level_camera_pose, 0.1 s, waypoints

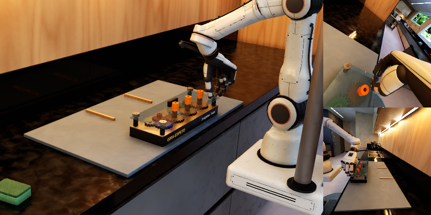R 252 623 1833, 1 100 -1, 67 0 74, 29, tips 21 41 176, 33 92 178, 9 92 177, -14 58 93, -31 56 84. Base. Camera 736, 2 36 93, 100 -5 0
R563656708501600499567500574029t500500500i500500500m500500500r500500500l500500500 B500500500

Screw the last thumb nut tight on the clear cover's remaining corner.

R563655708500600500515500599021t500504500i500495500m500496500l501500500
